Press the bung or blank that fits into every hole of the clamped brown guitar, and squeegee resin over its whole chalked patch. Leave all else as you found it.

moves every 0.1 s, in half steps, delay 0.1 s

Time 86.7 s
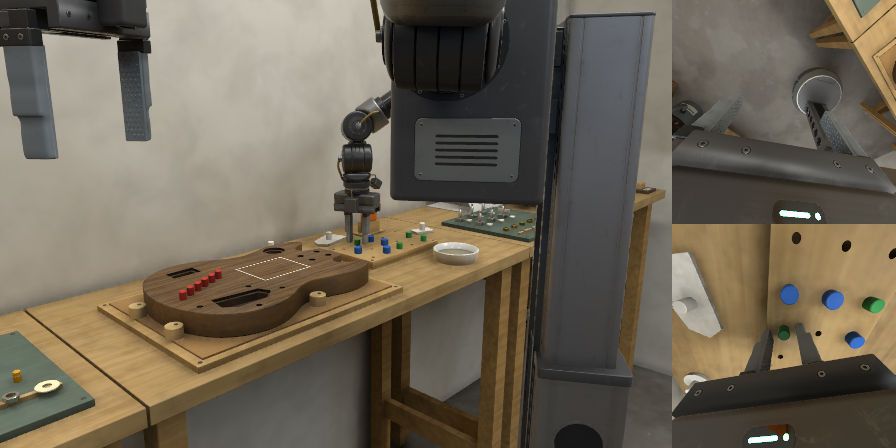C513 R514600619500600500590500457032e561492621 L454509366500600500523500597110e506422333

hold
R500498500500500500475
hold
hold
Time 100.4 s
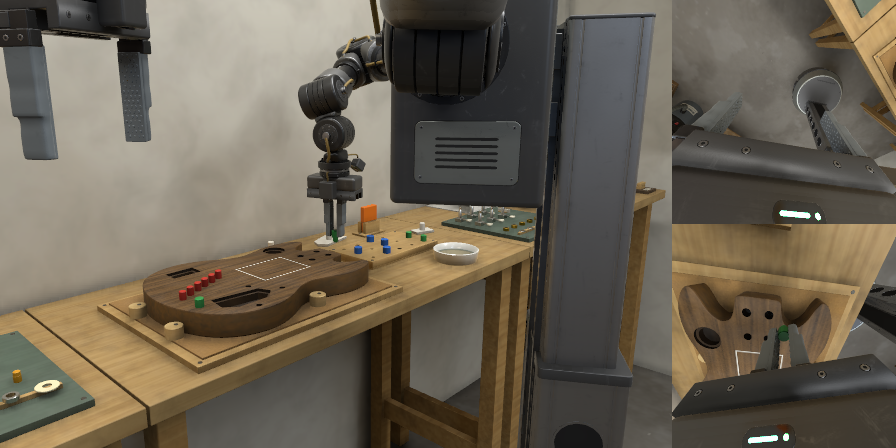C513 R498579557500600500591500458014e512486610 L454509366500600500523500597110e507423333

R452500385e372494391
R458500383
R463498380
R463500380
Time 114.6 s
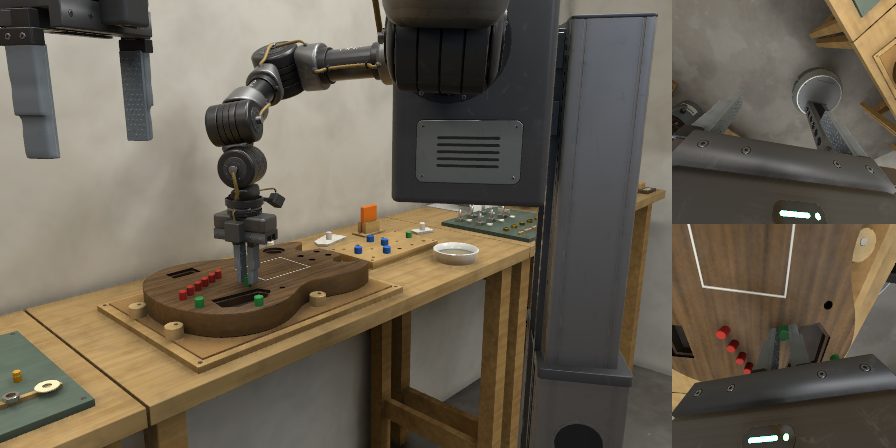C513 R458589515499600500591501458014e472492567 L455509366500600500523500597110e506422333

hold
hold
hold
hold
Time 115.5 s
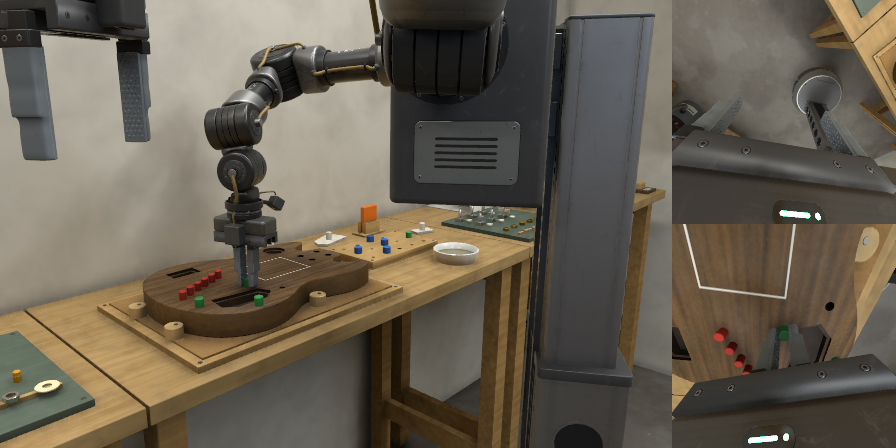C513 R458591515500600500591500458014e472493567 L454509366500600500523500597110e507423333

hold
hold
R501496501
R500480503
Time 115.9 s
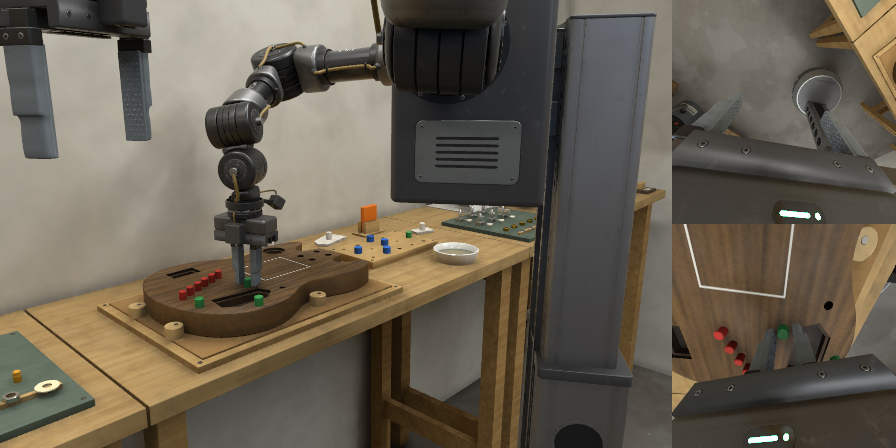C513 R458590514499600500591501458024e472493567 L454509366500600500523500597110e507422333

R504464507
R521458527
R542466554500500500508e530468559
R562480582e547476581
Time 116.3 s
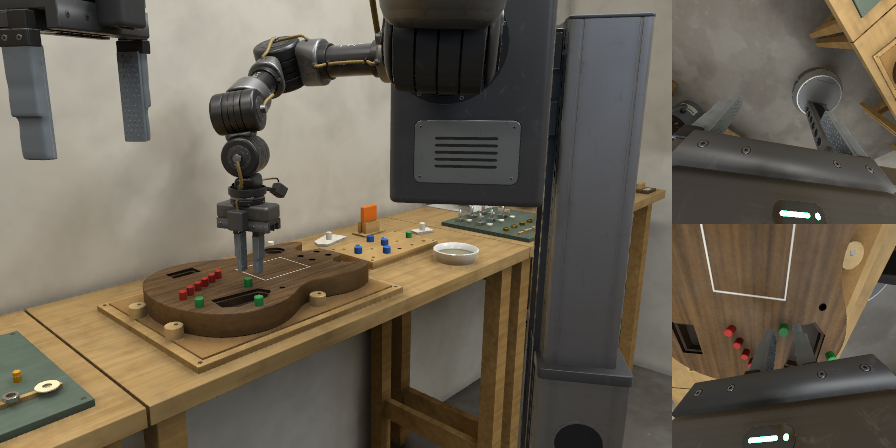C513 R461584518499600500591501458024e473489569 L454509366500600500523500597110e507422333

R569490596e562486595
R574498602e575496600
R574500602e585498599
R576500601e592498595
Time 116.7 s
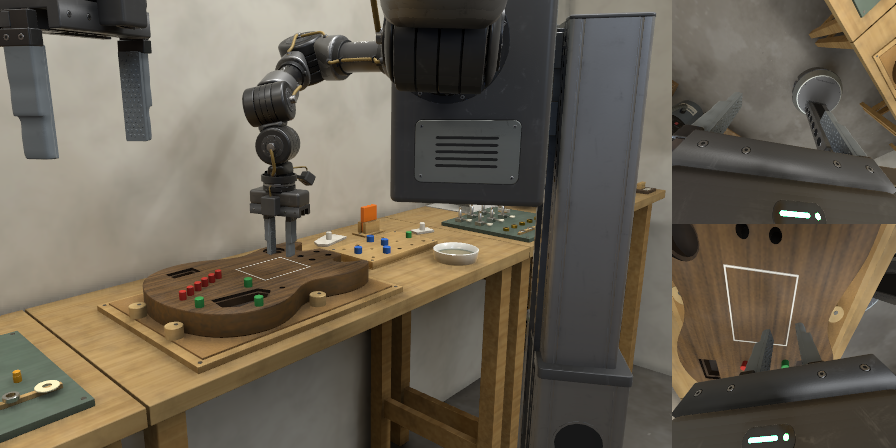C513 R474582536499600500591501458032e484486587 L454509366500600500523500597110e507422333

R575498600
R575500600
R577502603
R576500601
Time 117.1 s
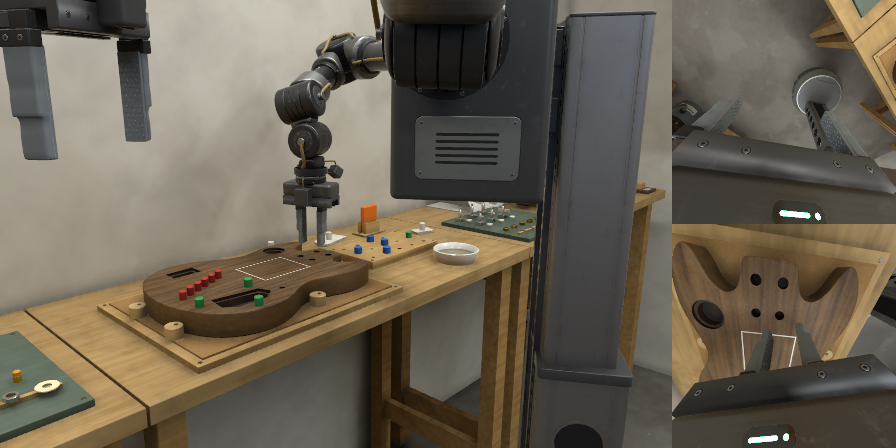C513 R489582556499600500591500458032e505485605 L454509366500600500523500597110e506422333

R576500601
R575500600
R576500601
R575500600
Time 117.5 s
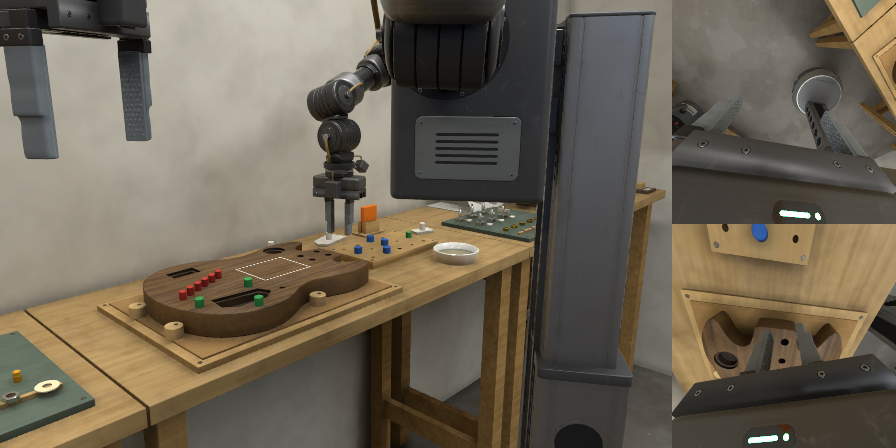C513 R504582576499600499591500458032e534487619 L454509366500600500523500597110e506422333

R573500601
R574500602
R576500601e640518486
R576500601e629520477
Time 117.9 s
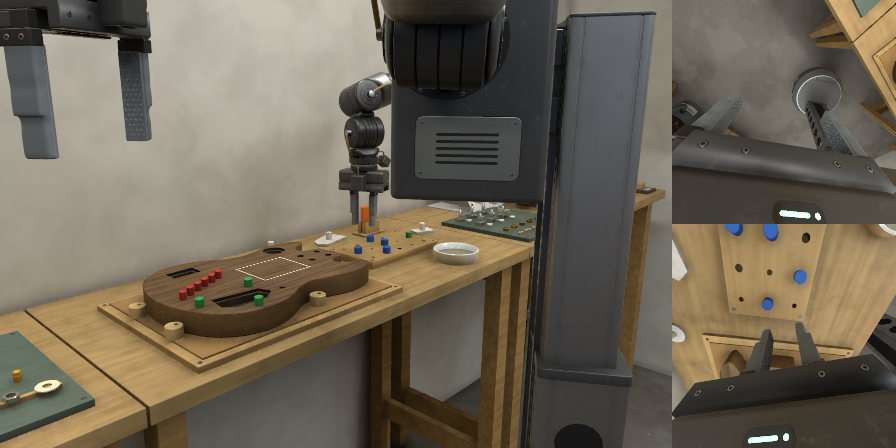C513 R519581596499600499591500458032e565488621 L454509366500600500523500597110e506422333

R575500600
R573500601
R575504600501500499500e571490477
R576510601e551482482
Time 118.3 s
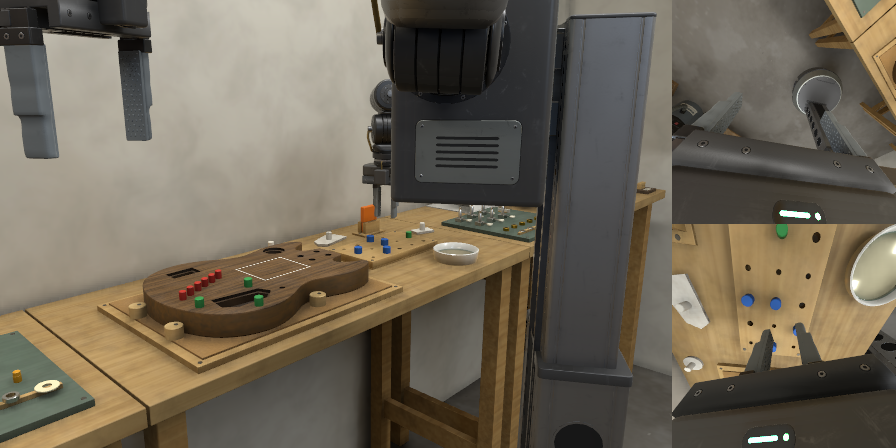C513 R533582616499600499591500457032e588491616 L454509366500600500523500597110e507422333

R573516601
R560528586
R547538565
R527542537
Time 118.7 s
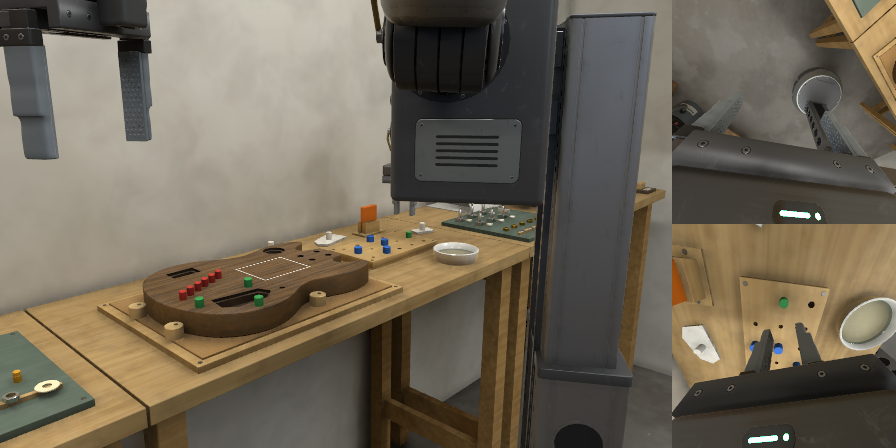C513 R547586634500600499590500457032e596489613 L454509366500600500523500597110e506422333

R512538516
R501524504
hold
hold
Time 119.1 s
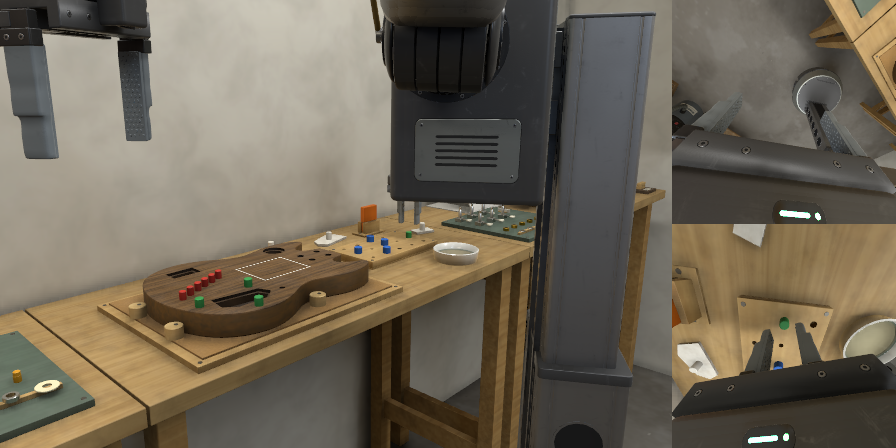C513 R549592637500600500591500458032e595489614 L454509366500600500523500597110e506422333

hold
R500514497
R499528496
R500536497
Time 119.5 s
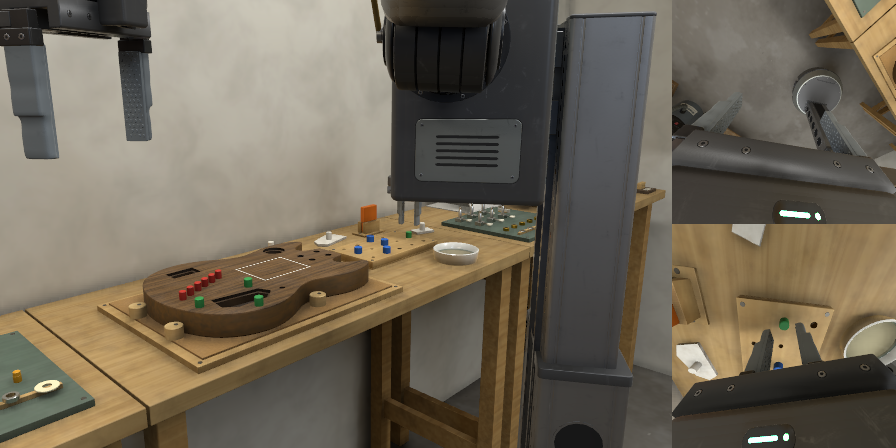C513 R549594637500600500591500458032e594489614 L454509366500600500523500597110e506422333

R500536500
R500530500
R500520500
R500508500
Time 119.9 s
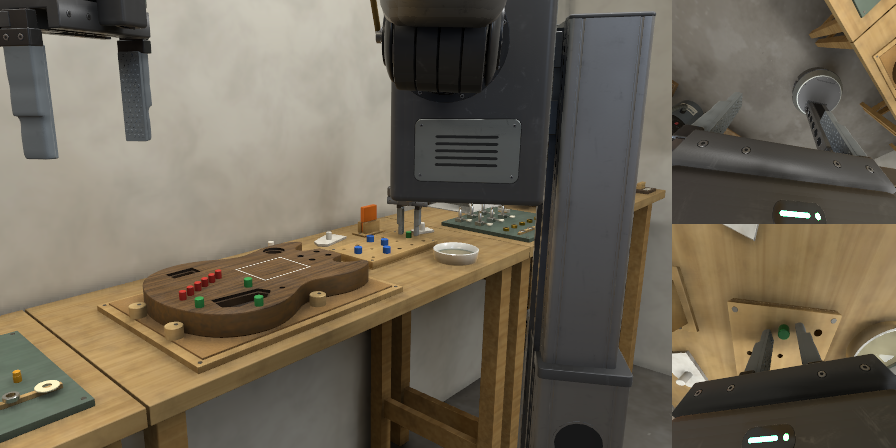C513 R549600637500600500591500458032e591490615 L454509366500600500523500597110e506422333

hold
hold
R500500500501502499475
hold
R499500499500500500500
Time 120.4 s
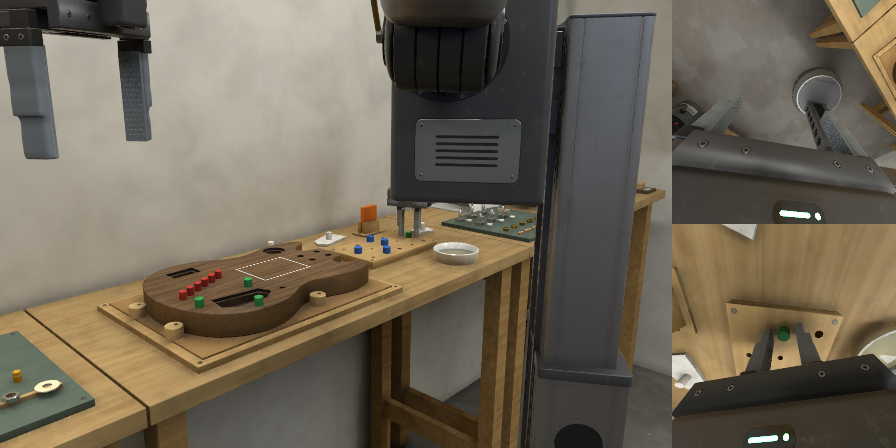C513 R549601637500600500590500457031e590490616 L454509366500600500523500597110e506422333

hold
hold
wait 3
R500484500
R500464500e528504489
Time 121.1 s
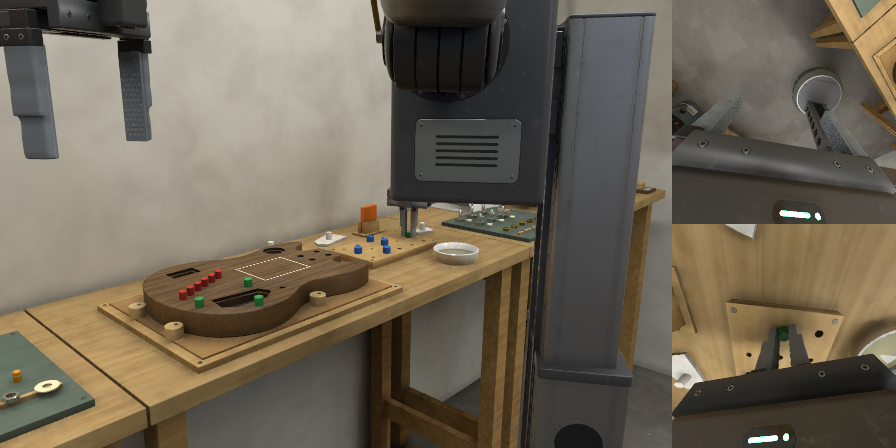C513 R549601637500600500590500457014e590490616 L454509366500600500523500597110e506422333

R499442496e536500487
R495428488
R481424466
R464428441
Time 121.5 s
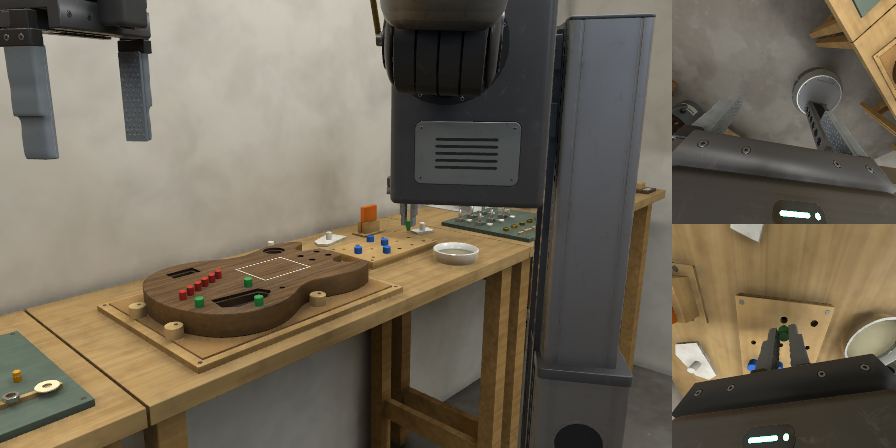C513 R549591636500600500590500457014e596489613 L454509366500600500523500597110e507423334

R448446417
R443466406
R438484397
R438494397
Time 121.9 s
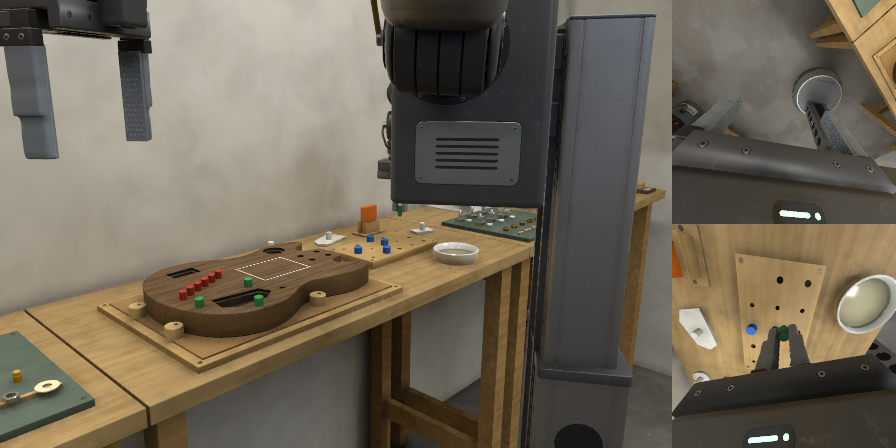C513 R540580622500600501590501457014e595488613 L454509366500600500523500597110e507423334

R437498395
R438500397
R438500397
R437500398
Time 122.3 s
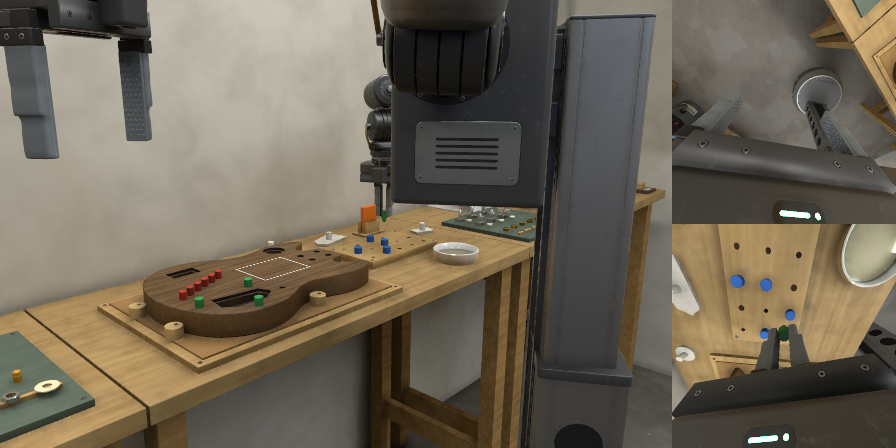C513 R528579602500600501590500457014e582489618 L454509366500600500523500597110e507423334

R437500401e367508516
R434500404
R429500405
R430502402e331490481
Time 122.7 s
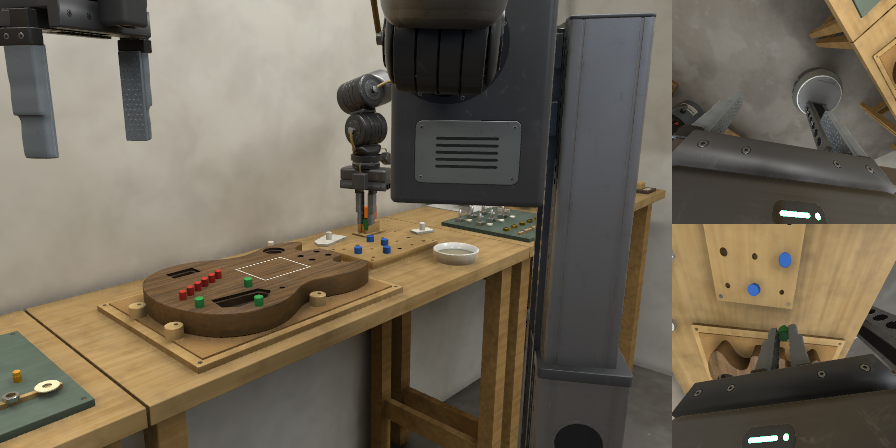C513 R516579583500600501590500457014e557490621 L454509366500600500523500597110e507422333

R432500402e327474464
R434498401e326468448
R438498397e336470432 Le501500499
R441498397e349478420
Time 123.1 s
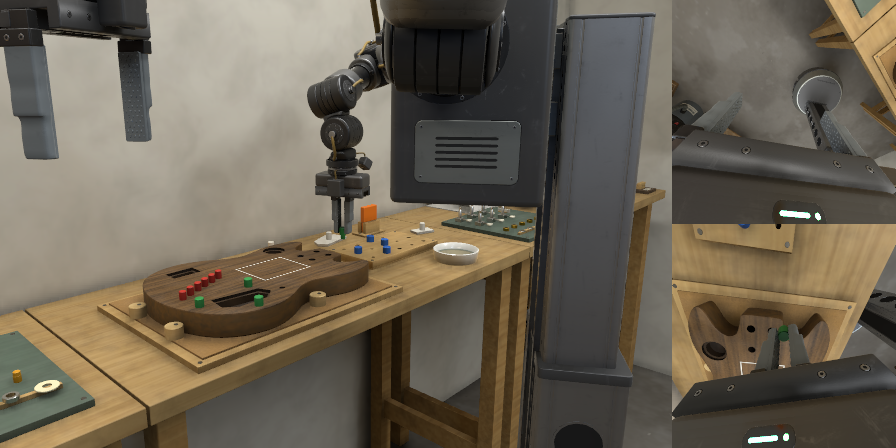C513 R502579564500600501590500457014e523487615 L454509366500600500523500597110e507423333

R446500396e360488408
R450500395e376496404
R450498392e387496397 Le496496496
R449500393e403500396
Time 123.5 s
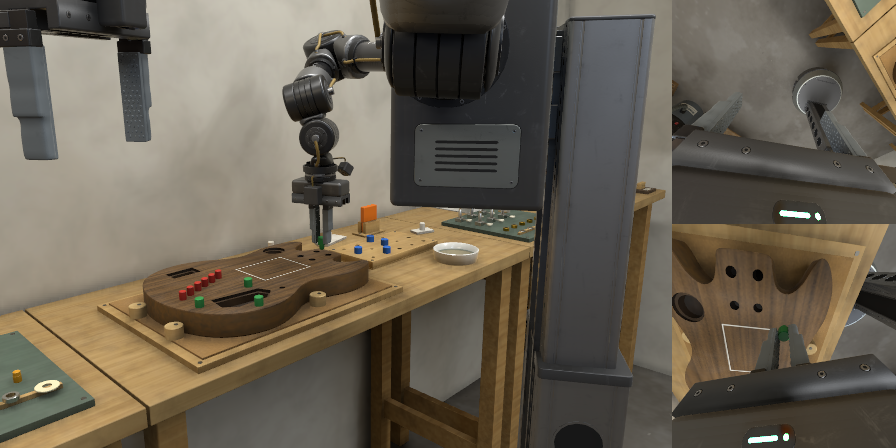C513 R492579543500600501590500457014e494484598 L454509366500600500523500597110e507423334

R448504396e417506397
R446498403e432498402
R453500416
R462502435
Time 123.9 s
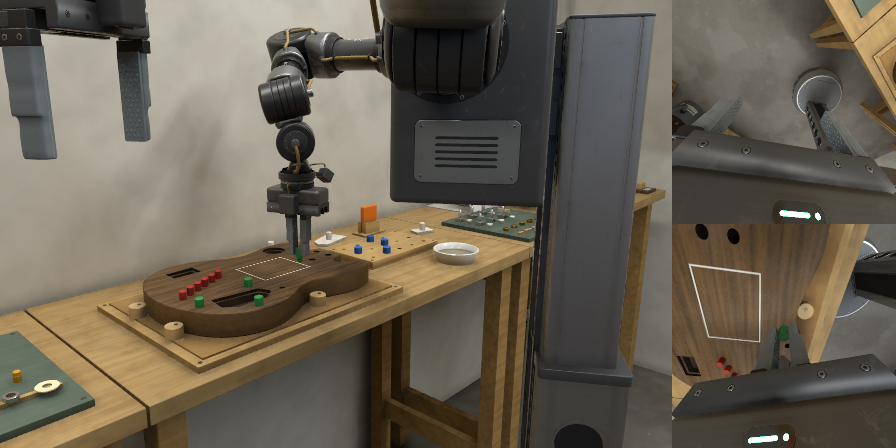C513 R482579525500600501590500457014e477484577 L454509366500600500523500597110e506422333

R472508456
R484512476
R494510490
hold
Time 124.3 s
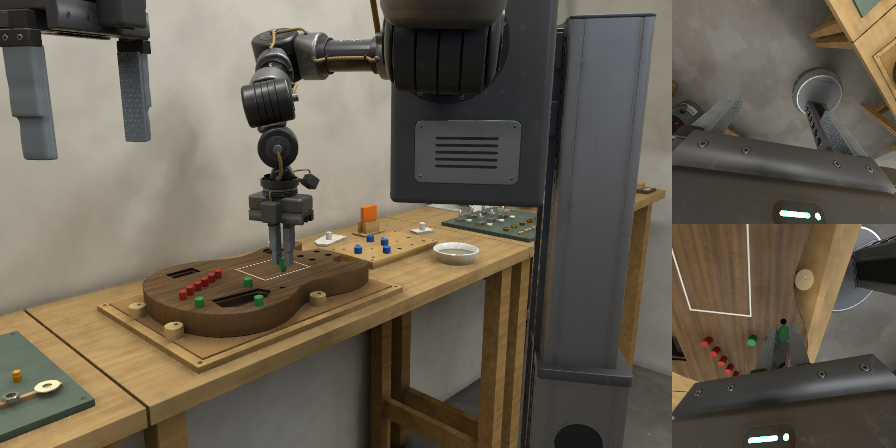C513 R475580513500600500590500457014e472486567 L454509366500600500523500597110e506423333

hold
hold
hold
R499514501
R497528500
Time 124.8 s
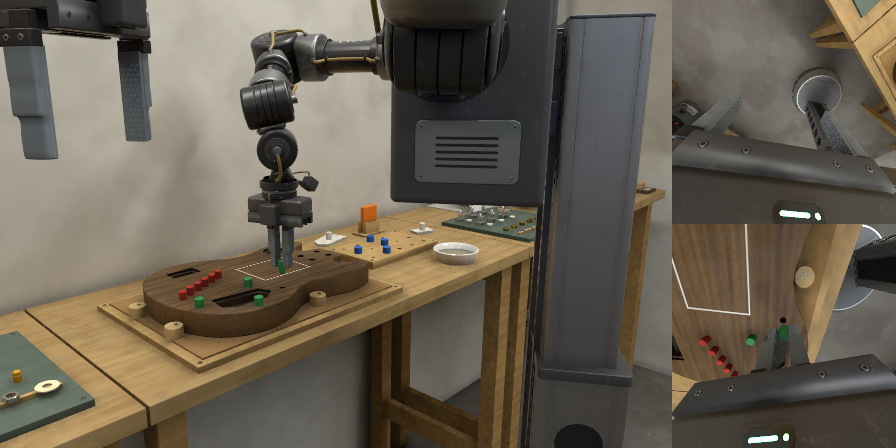C513 R475581513500600500590500457014e471486567 L454509366500600500523500597110e506423333

R499536501
R500532500
R501528501
R500524500
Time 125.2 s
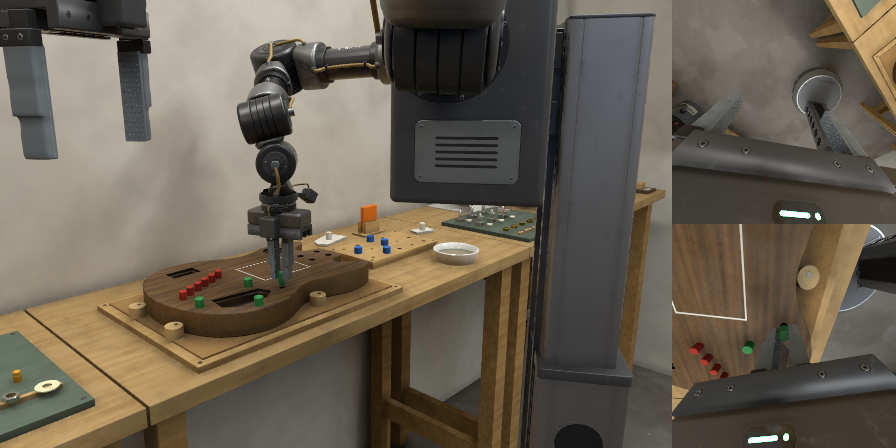C513 R475588513500600500590500457014e471491567 L454509366500600500523500597110e507423333

R500522500
R501526501
R500528500
R500532500
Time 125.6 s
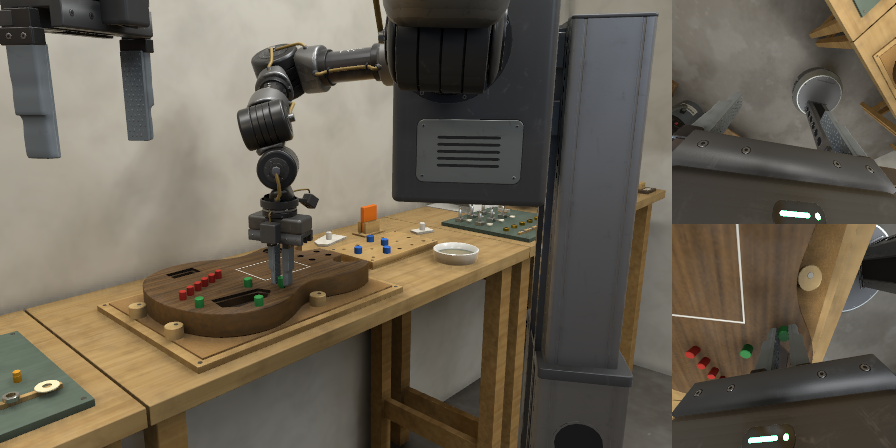C513 R475589513499600501590501457014e472494567 L455509366500600500523500597110e506423333

R501532501
hold
hold
hold
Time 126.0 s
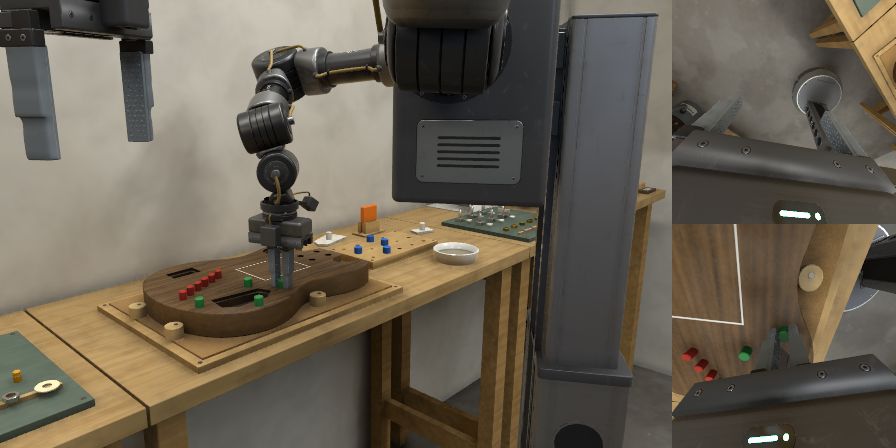C513 R475591513499600500590501457014e472495567 L455509366500600500523500597110e506423333

R501510501
R500500500
R500496500
R500496500500500500510
hold
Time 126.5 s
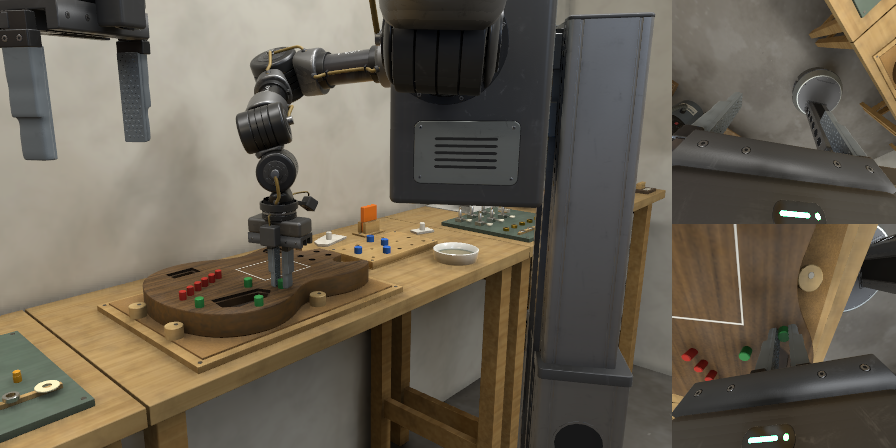C513 R475591513500600500590500457014e472495567 L454509366500600500523500597110e507423333

hold
hold
R500498500
R501482501e499480501
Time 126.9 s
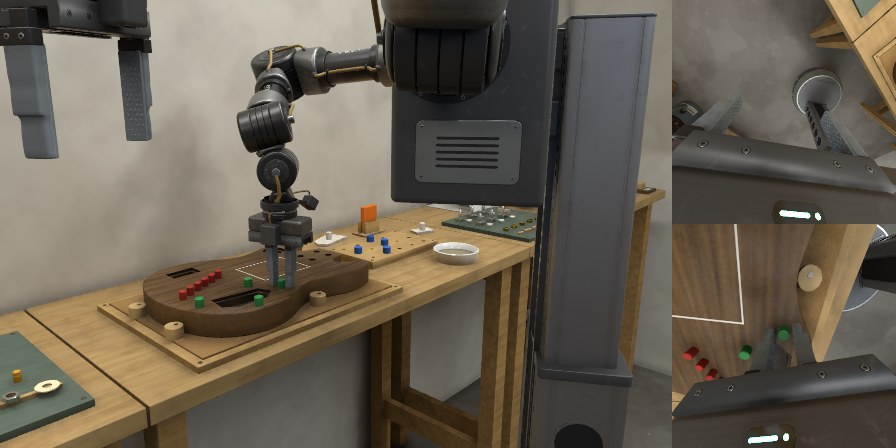C513 R475590513500600500590500457024e472494567 L454509366500600500523500597110e507423333

R502464506e500462506
R512458529
R528466558500498500512
R540478587500496500500
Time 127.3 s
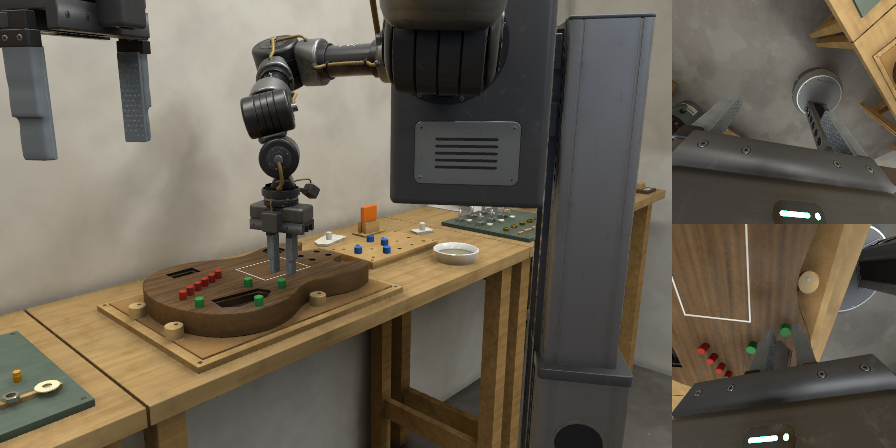C513 R476584516499600500590501457024e472489568 L454509366500600500523500597110e507423333

R546490603499494499500
R548496612499490499500
R550500611500486500500e590494605
R549500609503484500500
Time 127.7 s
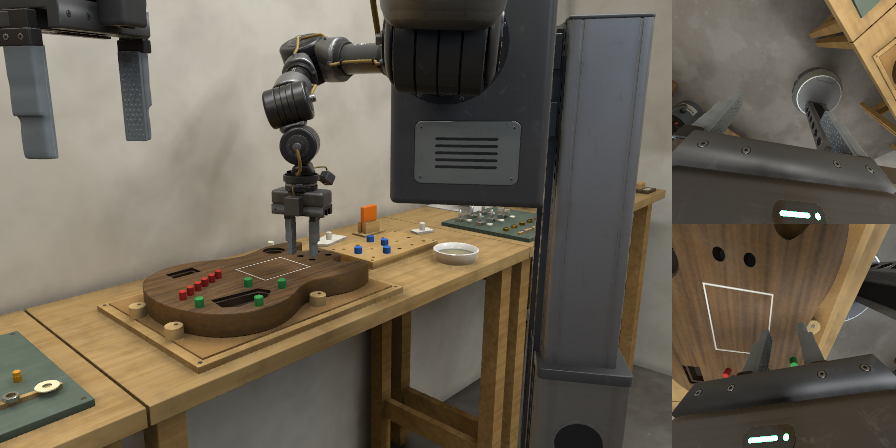C513 R485582536500600499593500462036e485487588 L454509366500600500523500597110e507423333

R549500606501484499500
R549500609500484500500
R550500611500484500500
R550500614500484500500
